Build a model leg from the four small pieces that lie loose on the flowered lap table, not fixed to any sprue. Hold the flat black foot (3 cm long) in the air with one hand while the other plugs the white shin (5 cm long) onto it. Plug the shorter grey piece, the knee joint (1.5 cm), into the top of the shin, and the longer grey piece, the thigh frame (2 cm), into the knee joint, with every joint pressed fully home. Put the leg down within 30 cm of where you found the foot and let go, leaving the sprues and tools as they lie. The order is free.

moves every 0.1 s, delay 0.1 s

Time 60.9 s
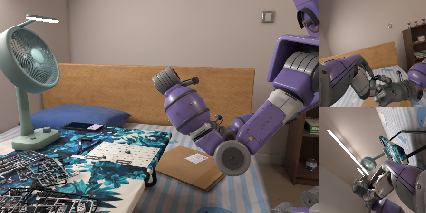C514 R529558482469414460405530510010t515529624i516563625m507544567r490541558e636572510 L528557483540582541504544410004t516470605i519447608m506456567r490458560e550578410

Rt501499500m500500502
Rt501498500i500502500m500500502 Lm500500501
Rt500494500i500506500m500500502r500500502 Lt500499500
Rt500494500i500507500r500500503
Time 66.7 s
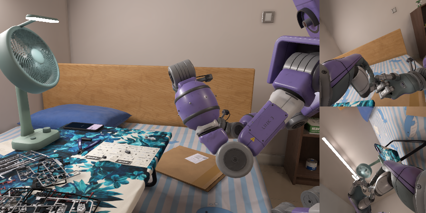C514 R530559482451421463413545518000t515538624i516557626m506543574r490540566e645577513 L527558483517591538510537408000t518460606i520449607m506457572r490460564e551578407

Rt500505498i501493498r500500499 L500501500m500500497r500499498
Rt500507497i501490497m500500497r500500497
Rt500507497
R502503502t500504499i501493498 Lt500499500i500502499
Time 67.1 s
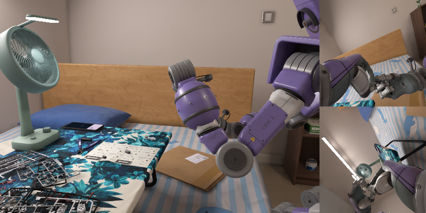C514 R530559482451421463413545518000t515540624i516553626m506544574r490540565e645577513 L527558483517591538510537408000t518460606i520449607m506457569r490459561e551578406

R505508504t500497500i500502500m500500501r500500501
R505508504t501491500i499511500m500500503r500500502
Rt500490500i498516501 Lt500499499
Ri499510499r500500502
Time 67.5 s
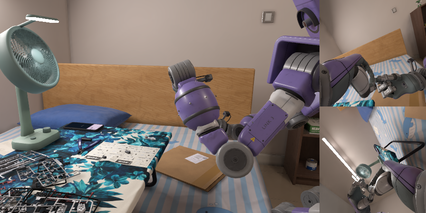C514 R531561483451421463413545518000t515538624i516554626m506543573r490540565e646577513 L527558483517591538510537408000t517460606i519449608m506457568r490459561e551578406

R500500500r500500501
Rt500498500i500500499
hold
hold
R502505505499501499500
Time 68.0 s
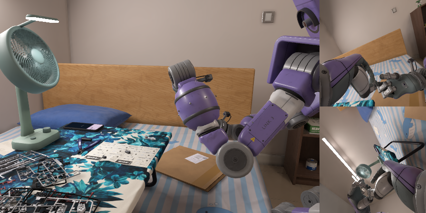C514 R531561484451421463413545518009t515530624i515564625m506544574r490540566e646577514 L527558483517591538510537408000t517461606i519449607m506457568r490459561e551578406

R505510511498503497500
R508515516497505496500
R510519521497506495500
R512524525496506494500
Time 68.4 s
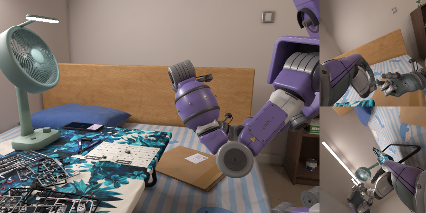C514 R533565488447422467415549521009t515529624i515564625m506544574r490540566e650580513 L527558483517591538510537408000t517461606i519449607m506457568r490459561e551578406

R514527528495507493500
R515529530495508492500
R514529531495508492500
R514529531495509492500
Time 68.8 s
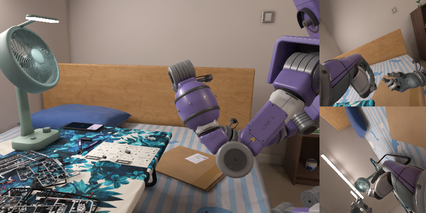C514 R538576500436426478423559526009t515529624i515564625m506544574r490540566e659584513 L527558483517591538510537408000t517461606i519449607m506457568r490459561e551578406

R515530531494509492500
R515530531494509492500
R514529532495508492500
R514529531495508492500
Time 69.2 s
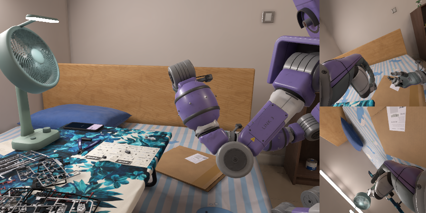C514 R544589514426433492435570530009t515529624i515564625m506544574r490540566e667588510 L527558483517591538510537408000t517461606i519449607m506457568r490459561e551578406

R514531529496508492500
R509534520499505493500
R505537513502502494500
R501534506504500495500
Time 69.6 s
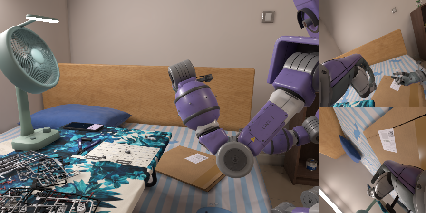C514 R549603526418442503446578532009t515529624i515564625m506544574r490540566e671590509 L527558483517591538510537408000t517461606i519449607m506457568r490459561e551578406

R499529500505498497500
R498521497505497498500 Lt500498499i500502499
R498515497505498498500
R497509495507497497500
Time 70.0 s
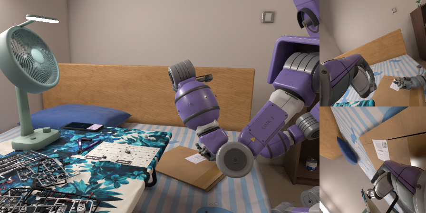C514 R549616527416446497449578536009t515529624i515564625m506544574r490540566e665587512 L527558483517591538510537408000t517461606i519449607m506457568r490459561e551578406

R497505494510495496500
R496502493512493495500
R496501492513493494500
R496501491514493495500
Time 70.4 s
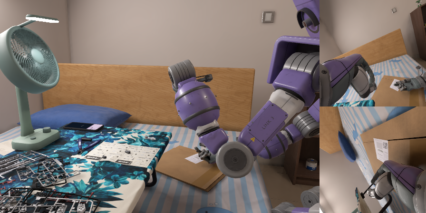C514 R547619523414452484450575543009t515529624i515564625m506544574r490540566e663586513 L527558483517591538510537408000t517461606i519449607m506457568r490459561e551578406

R497502490514493495500
R497503490514493495500
R497503491514492494500
R496503491513492495500
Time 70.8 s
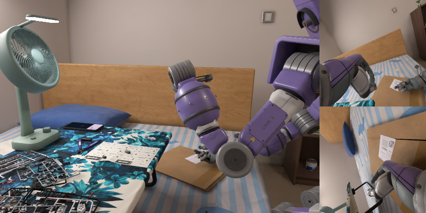C514 R546620519413463467451569553009t515529624i515564625m506544574r490540566e663584516 L527558483517591538510537408000t517461606i519449607m506457568r490459561e551578406

R497504492511494496500
R499502495507497497500
R500501498
hold
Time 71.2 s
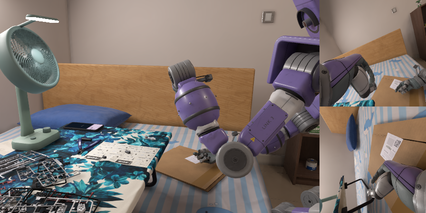C514 R545622515414474455450563559009t515529624i515564625m506544574r490540566e662582518 L527558483517591538510537408000t517461606i519449607m506457568r490459561e551578406

hold
hold
R500502496506496500500
R500504491512492500500
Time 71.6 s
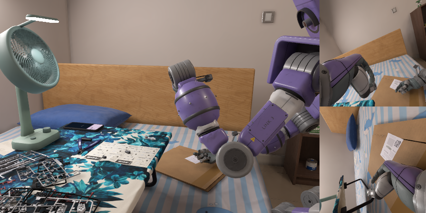C514 R545622515414475454450563560009t515529624i515564625m506544574r490540566e662582518 L527558483517591538510537408000t517461606i519449607m506457568r490459561e551578406

R501504489515491500500
R501505489515491500500
R502505490516491501500
R502505490516491501500
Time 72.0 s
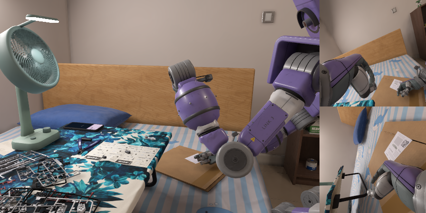C514 R546624510422487439441549565009t515529624i515564625m506544574r490540566e659580520 L527558483517591538510537408000t517461606i519449607m506457568r490459561e551578406

R502507490516492500500
R502507491515493500500
R503508491516492501500
R503508491516492501500
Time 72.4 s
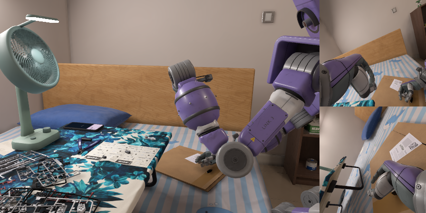C514 R547628505430502429433533567009t515529624i515564625m506544574r490540566e658578521 L527558483517591538510537408000t517461606i519449607m506457568r490459561e551578406

R502506492516493501500
R503505493515494501500
R502502496509496501500
R501501499503499500500
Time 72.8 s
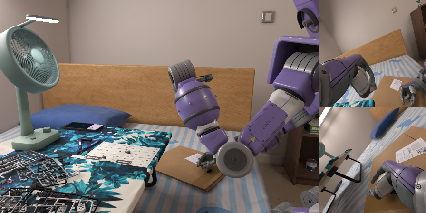C514 R549631502437517424426516566009t515529624i515564625m506544574r490540566e657578521 L527558483517591538510537408000t517461606i519449607m506457568r490459561e551578406

hold
R500500500
hold
Rt500496501i499507502
Rt500483503i499520503
Rt500469501i499531501
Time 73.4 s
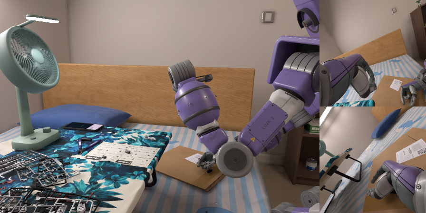C514 R549631502437518425426516566010t515529624i515565625m506544574r490540566e657578521 L527558483517591538510537408000t517461606i519449607m506457568r490459561e551578406

Rt500465498i500533497
Rt500473496i501523496
Ri501512497
hold
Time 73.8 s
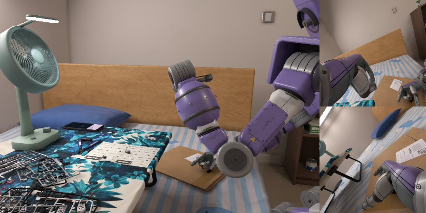C514 R549631502437518425426516566064t515494624i515601625m506544574r490540566e657578521 L527558483517591538510537408000t517461606i519449607m506457568r490459561e551578406

hold
hold
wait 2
R500491500t500508501i500497501
R500483499502499500500t500514501i500492501
